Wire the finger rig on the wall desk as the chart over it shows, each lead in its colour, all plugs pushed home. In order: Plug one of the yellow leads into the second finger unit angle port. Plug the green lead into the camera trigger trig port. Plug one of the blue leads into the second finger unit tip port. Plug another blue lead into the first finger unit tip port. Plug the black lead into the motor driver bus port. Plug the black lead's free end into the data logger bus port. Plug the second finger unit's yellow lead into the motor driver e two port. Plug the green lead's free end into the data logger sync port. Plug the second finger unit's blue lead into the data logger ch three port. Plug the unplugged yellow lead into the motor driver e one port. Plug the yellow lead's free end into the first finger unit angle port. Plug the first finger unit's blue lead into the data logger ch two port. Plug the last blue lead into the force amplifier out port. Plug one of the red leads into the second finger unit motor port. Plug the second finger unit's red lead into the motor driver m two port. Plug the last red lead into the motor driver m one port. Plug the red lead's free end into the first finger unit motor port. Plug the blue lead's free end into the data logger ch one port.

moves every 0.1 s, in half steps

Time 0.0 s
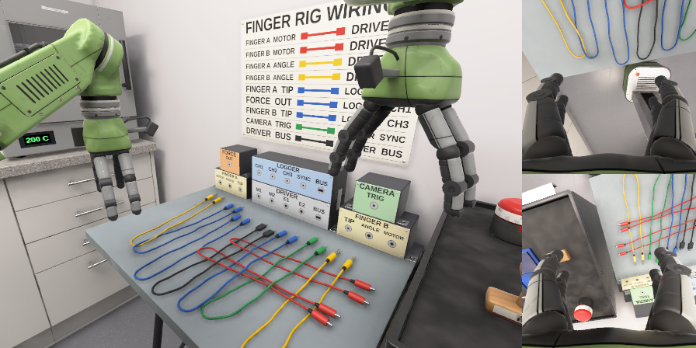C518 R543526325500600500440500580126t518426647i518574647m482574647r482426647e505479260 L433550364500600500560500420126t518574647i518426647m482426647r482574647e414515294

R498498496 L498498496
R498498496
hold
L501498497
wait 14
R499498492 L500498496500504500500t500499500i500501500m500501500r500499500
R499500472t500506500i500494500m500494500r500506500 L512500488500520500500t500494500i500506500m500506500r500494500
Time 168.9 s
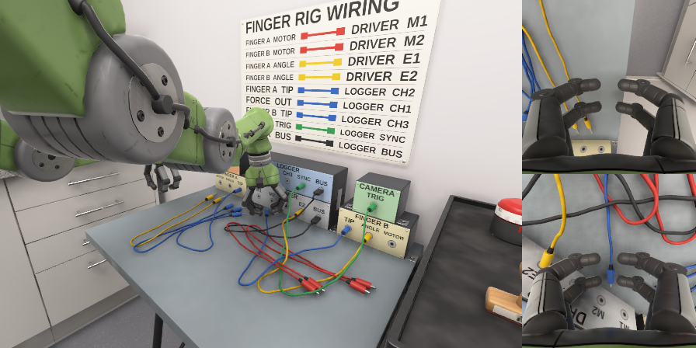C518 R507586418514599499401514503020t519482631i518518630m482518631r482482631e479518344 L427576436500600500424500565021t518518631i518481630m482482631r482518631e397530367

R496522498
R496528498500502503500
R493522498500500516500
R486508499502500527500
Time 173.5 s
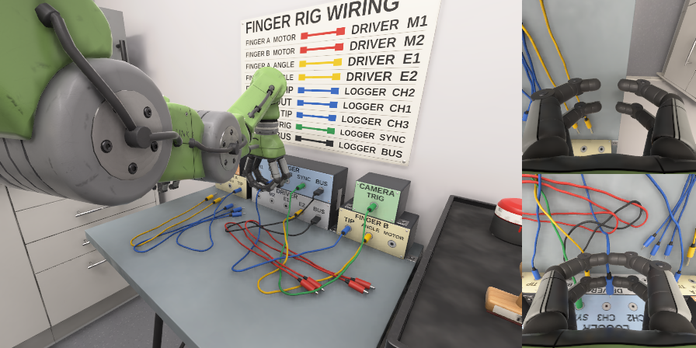C518 R506564408500600501422500563000t519493631i518505630m482511629r482489629e482518337 L427576436500600500424500565021t518518631i518481630m482482631r482518631e397530367

R533516532
R522502523r500525482
R508498506
hold
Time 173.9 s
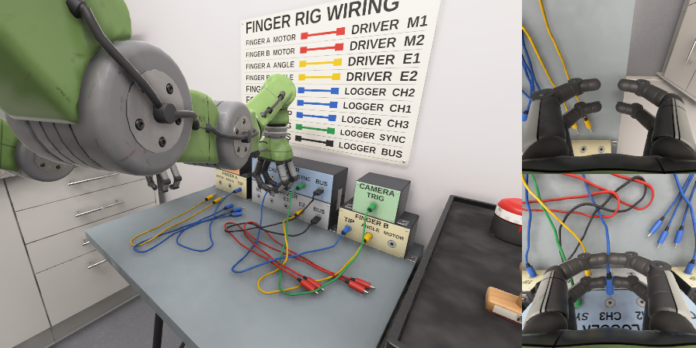C518 R511567413499600500424500565000t519493631i518505631m482511629r482489629e485515341 L427576436500600500424500565021t518518631i518481630m482482631r482518631e397530367

hold
hold
hold
R503500500
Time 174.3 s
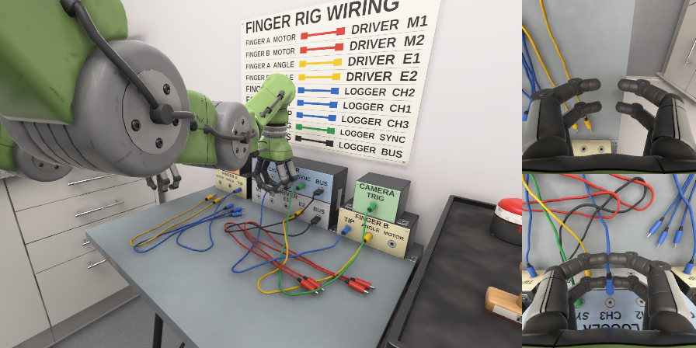C518 R511566413500600500424500565000t519493631i518505631m482511629r482489629e485516341 L427576436500600500424500565021t518518631i518481630m482482631r482518631e397530367

R505498503
R507494505
R507494505
R507498505
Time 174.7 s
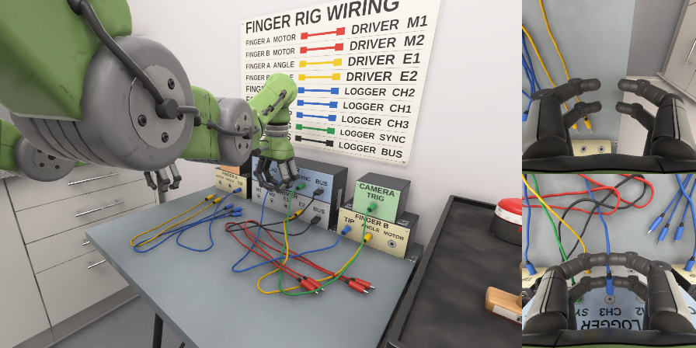C518 R512566415500600500424500565000t519493631i518505631m482511629r482489629e486514343 L427576436500600500424500565021t518518631i518481630m482482631r482518631e397530367

R508500506
R508498506
R507498505
R508494506
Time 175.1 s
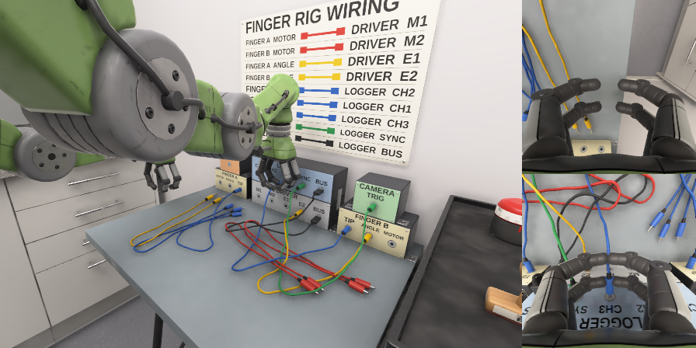C518 R514566416500600500424500565000t519493631i518505631m482511629r482489629e487512344 L427576436500600500424500565021t518518631i518481630m482482631r482518631e397530367

R509494508
R511492509
R511494509
R512492511
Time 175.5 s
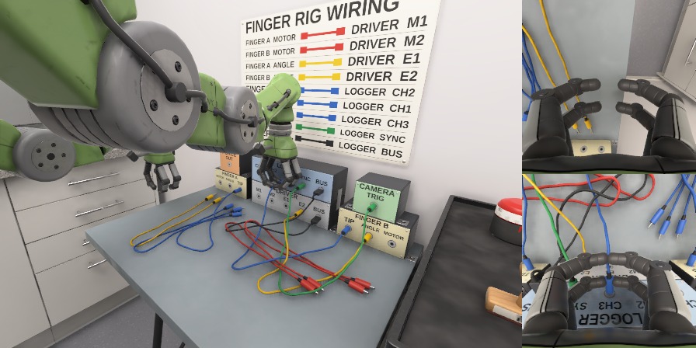C518 R514566417499600500424500565000t519493631i518505631m482511629r482489629e487510346 L427576436500600500424500565021t518518631i518481630m482482631r482518631e397530367

R516492513
R514492514
R512492511m500475482
hold
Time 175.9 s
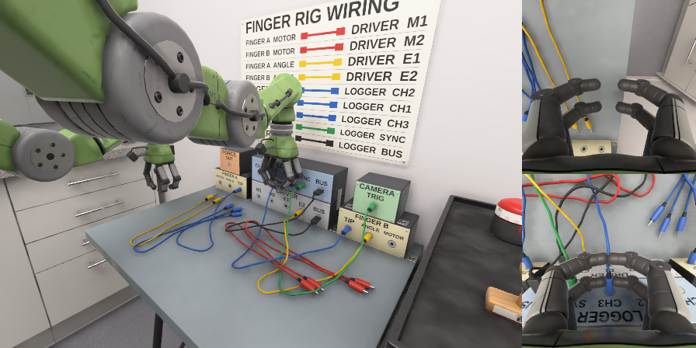C518 R515566418499600500424500565000t519493631i518505631m482511629r482489629e488509347 L427576435500600500424500565021t518518631i518481630m482482631r482518631e397530367

hold
hold
R506490500
R500490494
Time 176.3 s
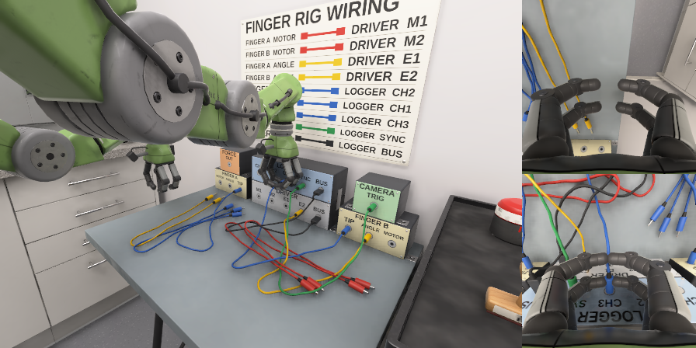C518 R515566418500600500424500565000t519493631i518505631m482511630r482489629e488509347 L427576436500600500424500565021t518518631i518481630m482482631r482518631e397530367

R499492496t500512490i500482485m500482488r500519488
Rt500499496i500498495m500495496r500505496
Rt500490500i500511500m500506501r500494501
Rt500489501i500514501m500507501r500493501
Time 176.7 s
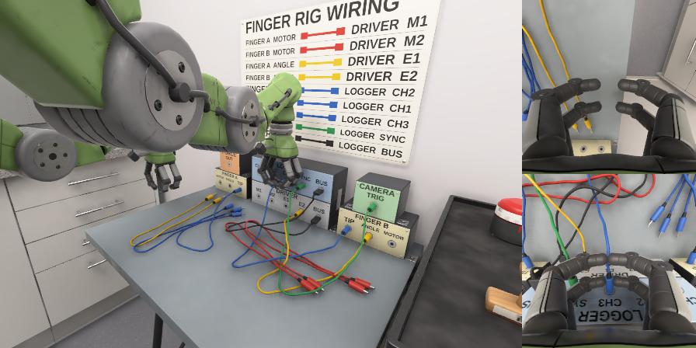C518 R515565418500600500424500565001t519490629i518507629m482512630r482488630e488510346 L427576436500600500424500565021t518518631i518481630m482482631r482518631e397530367

Rt500489502i500514502m500507501r500492501
R499500496499500498500t500496501i500507501r500496501
Ri500501500m500501500r500499500
Rt500501500
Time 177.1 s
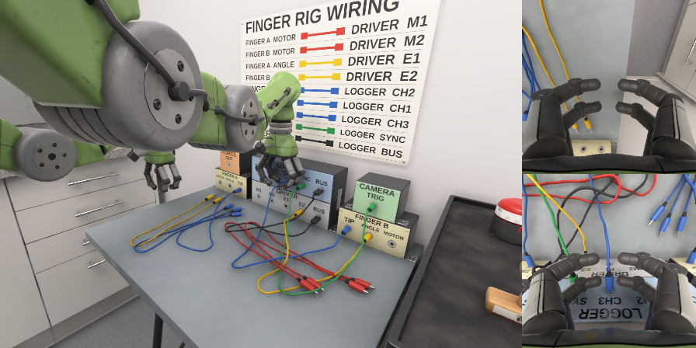C518 R515565418501600500424501565022t519481631i518519631m482519631r482481631e487510346 L427576436500600500424500565021t518518631i518481630m482482631r482518631e397530367

hold
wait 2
R500498497
R499494496 L504498499
R496478493 L525496508499494498500
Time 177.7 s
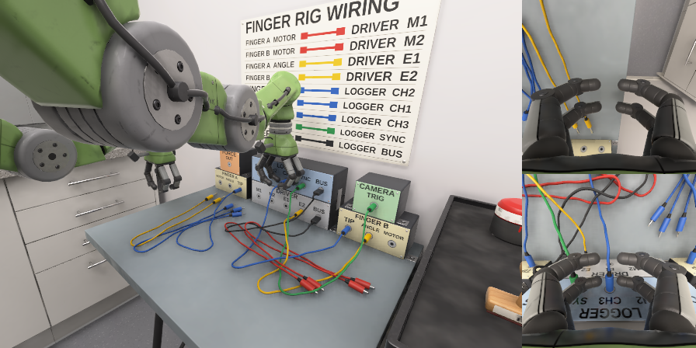C518 R515564418501600500424501565021t519481631i518518631m482518631r482482631e487510346 L428576436500600500424500565021t518518631i518481630m482482631r482518631e397530367

R496464483 L554494520499488496500
R504462462e501500476 L588494535498480494500e521500527
R514474436e503514458 L610500543496476493500e558490571
R526486407e504528436 L607512540495476494500e558490569
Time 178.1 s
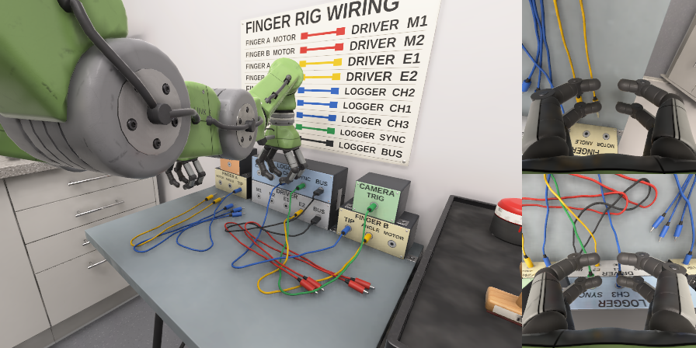C518 R516558409501600501424500565021t519482631i518518631m482518631r482482631e487511340 L446576444503600497415504553021t518518631i518481630m482482631r482518631e405528377

R535498384498500501500e502536419 L584526531498480494500e546498550
R539500373e501530412 L547542515500488494500e522508523
R537502371 L517546501
R537508374 L500532497
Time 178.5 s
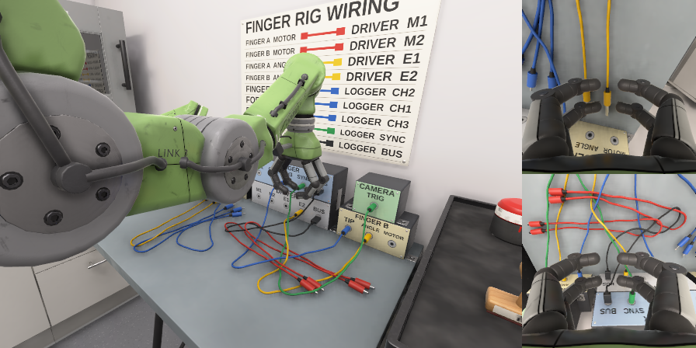C518 R524558384501600501424499565021t519482631i518518631m482518631r482482631e486519322 L455585447506600496412507547021t518518631i518481630m482482631r482518631e411529384

R536516375 L497514497
R537530380
R536542382
R534552389
